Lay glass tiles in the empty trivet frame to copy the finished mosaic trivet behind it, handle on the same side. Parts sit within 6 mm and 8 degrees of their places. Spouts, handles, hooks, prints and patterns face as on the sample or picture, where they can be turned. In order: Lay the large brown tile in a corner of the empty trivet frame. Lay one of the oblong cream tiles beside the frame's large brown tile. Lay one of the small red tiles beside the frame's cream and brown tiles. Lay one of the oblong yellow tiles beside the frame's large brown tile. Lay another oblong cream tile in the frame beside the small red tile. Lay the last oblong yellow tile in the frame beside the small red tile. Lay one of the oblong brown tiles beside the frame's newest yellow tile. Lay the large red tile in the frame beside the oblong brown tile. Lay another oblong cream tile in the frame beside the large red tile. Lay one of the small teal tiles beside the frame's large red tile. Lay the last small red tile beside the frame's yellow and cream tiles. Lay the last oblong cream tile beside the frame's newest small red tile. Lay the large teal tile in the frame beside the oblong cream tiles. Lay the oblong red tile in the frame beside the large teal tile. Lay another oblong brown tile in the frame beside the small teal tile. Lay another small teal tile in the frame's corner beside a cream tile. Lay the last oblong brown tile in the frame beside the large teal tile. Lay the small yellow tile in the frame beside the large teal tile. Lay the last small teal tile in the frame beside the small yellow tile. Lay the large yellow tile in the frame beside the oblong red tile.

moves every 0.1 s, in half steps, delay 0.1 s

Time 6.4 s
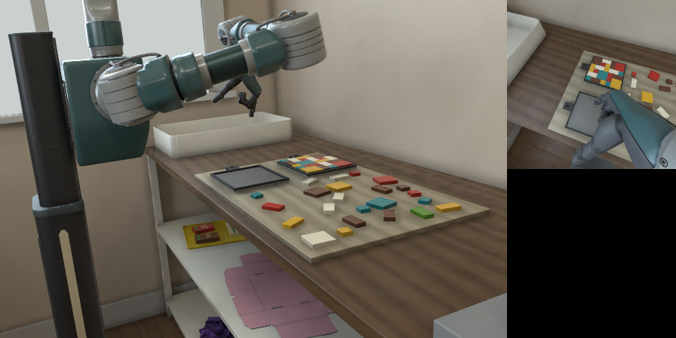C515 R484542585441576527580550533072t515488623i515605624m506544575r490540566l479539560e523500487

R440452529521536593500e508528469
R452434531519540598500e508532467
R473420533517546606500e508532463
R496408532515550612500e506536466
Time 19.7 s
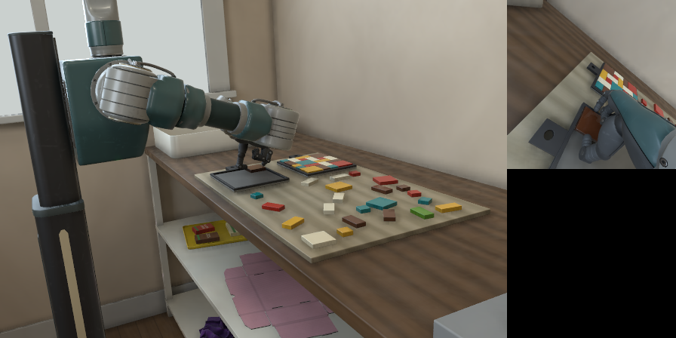C515 R496595606499600504590500543032t517515608i516579609m506545564r490543556l478542551e510547517

R498494499i500500499m500500506l500500504
R497490501m500499505r500500504
R497490501m500499504r500500502l500500502
Rr500500502
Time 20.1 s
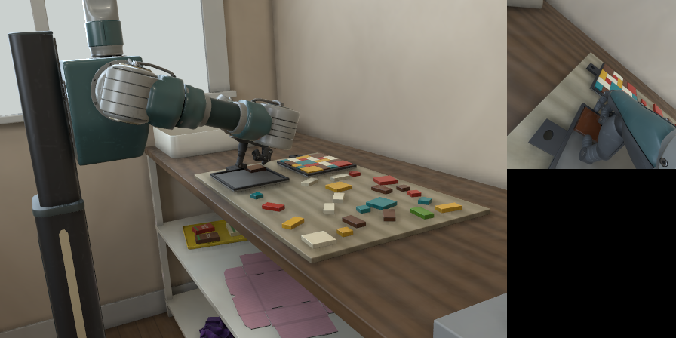C515 R496594606499600504590499543032t516514608i516579608m506544572r490541563l478540557e510546517

Rm500500501
Rr500500502l500500501
Rr500499501
R499500497t500503499i500497500l501499501
R502494492t501509499i501491500l501499501
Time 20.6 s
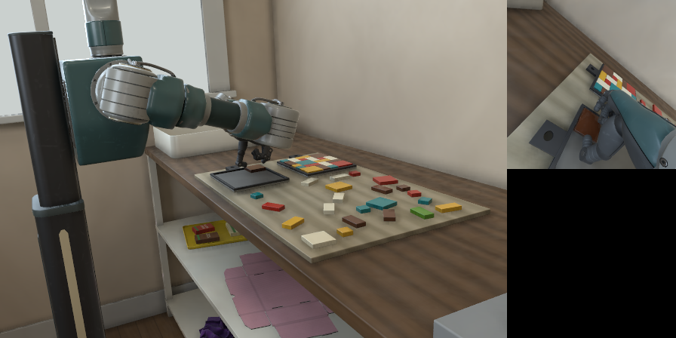C515 R496593606499600504590499543032t516514608i516579608m506544574r490540566l478540559e510546518

R505490485500502500500t501506500i500499500e509490490
R512486468500506500500t501504499i501496499m500500499r500500499l500500499
R520486450498510499500t500502499i500496499m500500501r500501500l500500501
R531486430498512499500
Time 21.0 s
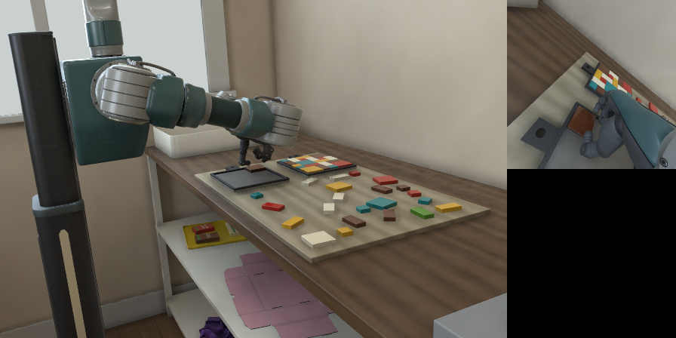C515 R498591601499600504591500541022t517521607i517574608m506544573r490540565l479539559e512544515

R537488415498514499500i500495500m500500501r500500501l500500501e533494429
R541492404498518499500t500502500
R543492398498520499500t500501500i500498500
R543494396497520501500t501505499i501495498m500500497r500500497l501500498
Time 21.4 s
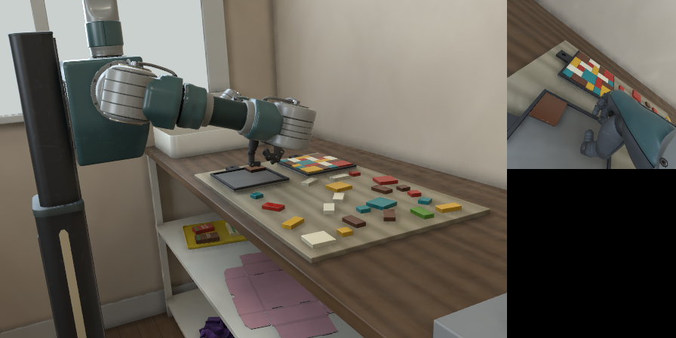C515 R506589584500600503595499530017t516524606i517568607m506544574r490540566l478539560e518544502

R546496395497518501500t501501500i500499500m501500500r500500499l501500500e521492402
R543500396498518499500t501503499i501497499m500500499l500500499
R545498397498518499500t500500501i499502501m500500502r500500502l500500501
R543500396498518499500r500500501
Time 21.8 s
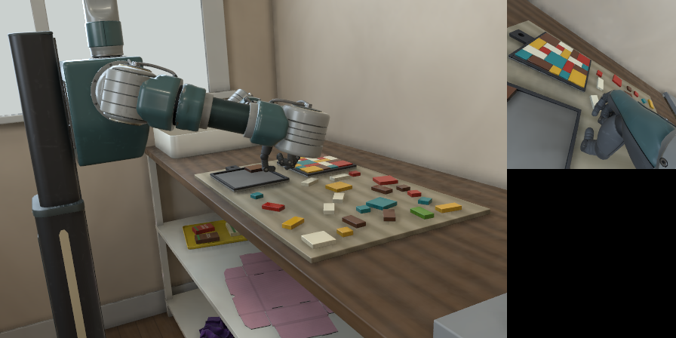C515 R515588562500600502598500518013t517526606i518566607m506543573r490540565l479539559e522543482

R545500397496520499500t500499501m500500501e497488398
R543502396496520499500e490486398
R545504399497518501500e484482398
R543506398497518501500e476486396
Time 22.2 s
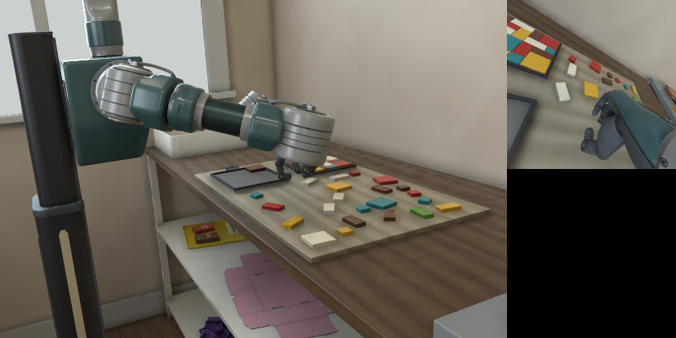C515 R525589541500600501600500504014t517526606i517568607m506543574r490540566l479539560e521542462

R545506399498518499500e471482401
R542508402498518499500e466482408
R539512410498518499500e465484418
R532514424497514501500e469484433
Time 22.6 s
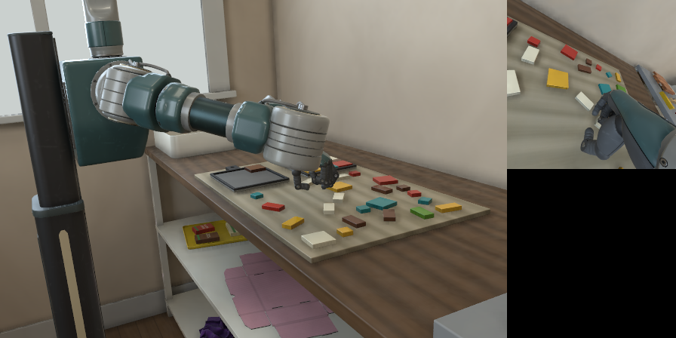C515 R534590520500600500600500492014t517526606i517568607m506543574r490540566l479539560e515538442

R525514441498510499500e472490449
R516514461500508500500
R509514478
hold
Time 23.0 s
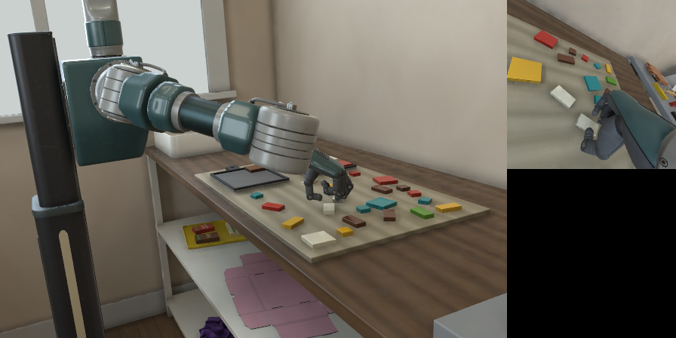C515 R539593509499600500599501485014t517526606i517568607m506543574r490540566l479539560e510536431

R498502499
hold
hold
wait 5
R497504503
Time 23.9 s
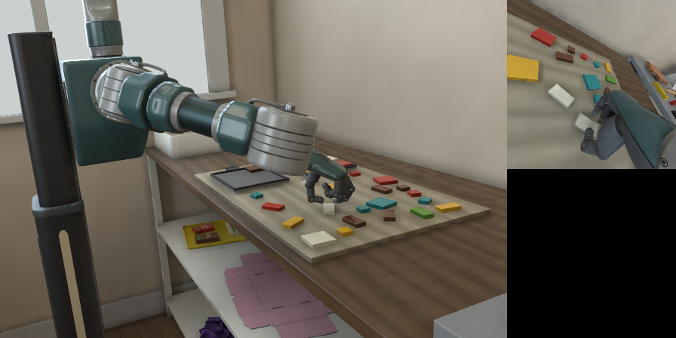C515 R539594509499600500599501484014t517526606i517568607m506543574r490540566l479539560e509537430

R495510503
R495514503
R497512501
R497508501
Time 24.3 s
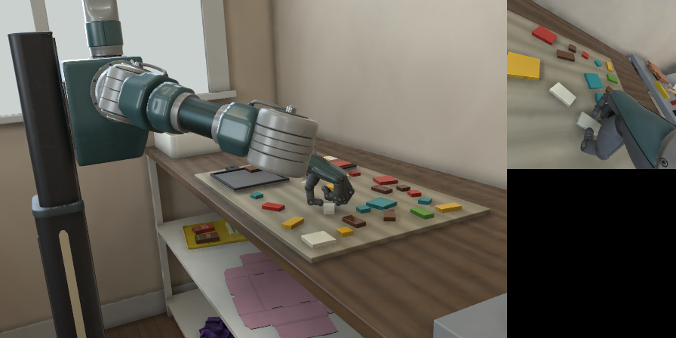C515 R539596509499600500599501484014t517526606i517568607m506543574r490540566l479539560e509537430

hold
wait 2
Rt500505500i500495500
hold
hold
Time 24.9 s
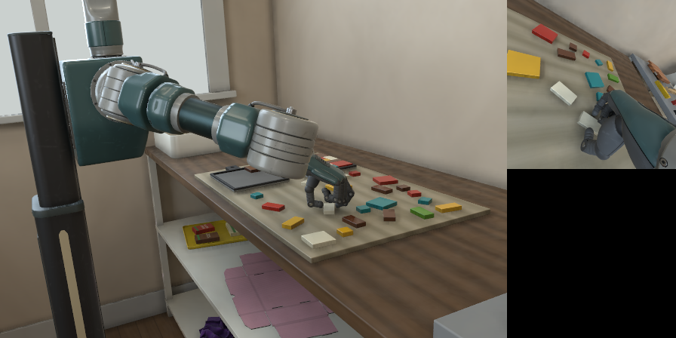C515 R539597509499600500599501484013t517527607i517567608m506543574r490540566l479539560e509538430

Rt500499500i500499500
Rt500501498i500497498m500500499r500500499l500500499
Rt500504497i501494497m500500497r500500497l501500497
Rt501507497i502493497
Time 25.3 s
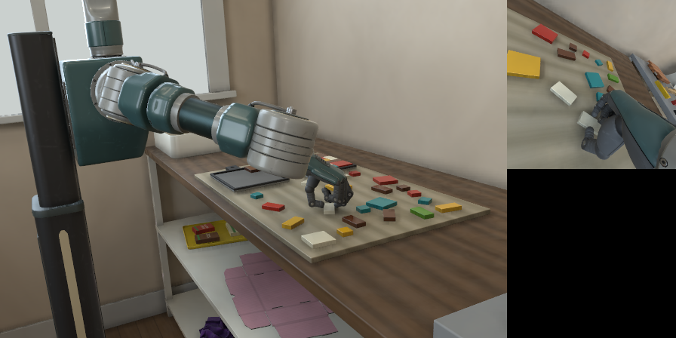C515 R539597509499600500599501484010t517528606i518564608m506543574r490540566l479539559e509538430

Ri501493497m500500497r500500497
Rt501508497i501491497m500500497r500500497l501500497
Rm500500497
Rm500500497r500500497
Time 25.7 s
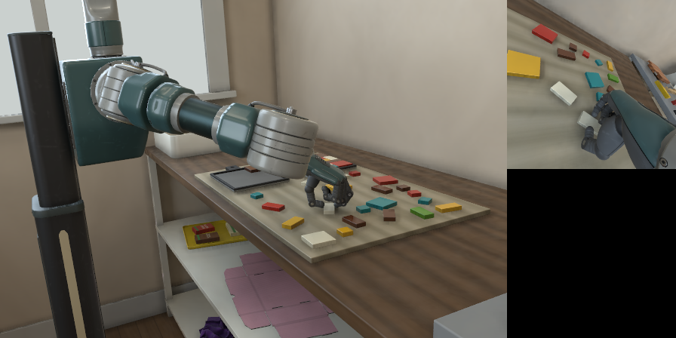C515 R539597509499600500599501484010t518529607i518564608m506543570r490540562l479539556e509538430

Rm500500497r500500497l500500498
hold
R497498501m500500497r500501497l500501498
R497490501
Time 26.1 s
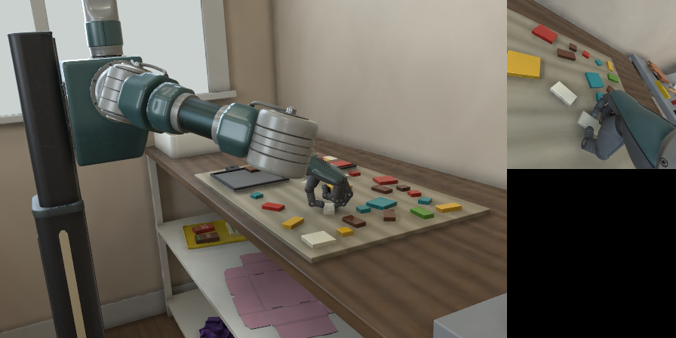C515 R539597509499600500599501484010t518529607i518564608m506543567r491540559l479539553e509538430

R496480505
R490470520499496497500m500501498r499501499l500501499
R481468540498492499500
R471470566500488500500
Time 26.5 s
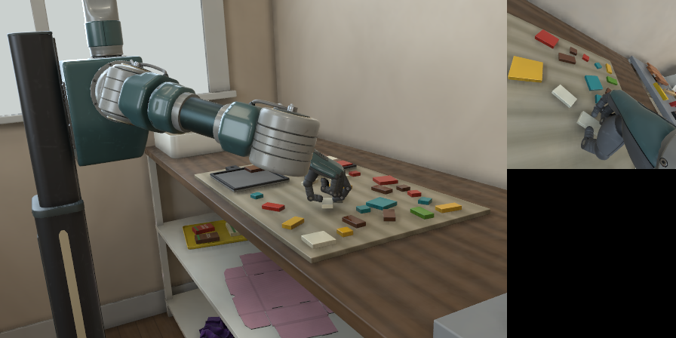C515 R538593511500600499599500486010t518528607i518564608m506544564r490541557l479540552e510537431

R465474585500484500500t500508496m500501499r500502499l500501499e536504566
R459480598500480500500e538504585
R457484604500478500500
R454488607500478500500
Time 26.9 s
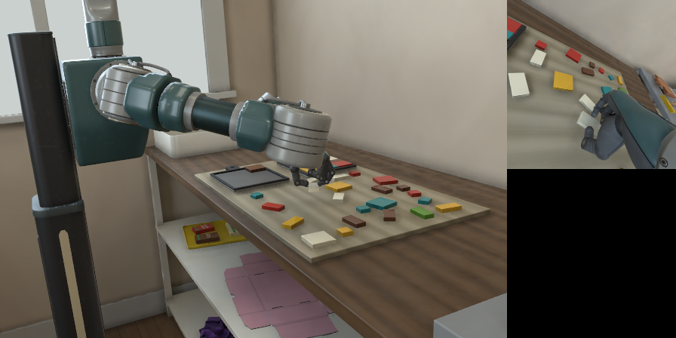C515 R531588529499600499600501498011t518529607i517564608m506545563r490543556l478542551e517538445

R455490608502480501500
R455492608502480501500e517508600
R456494606500478500500e513502598
R454496607501478498500e506502600
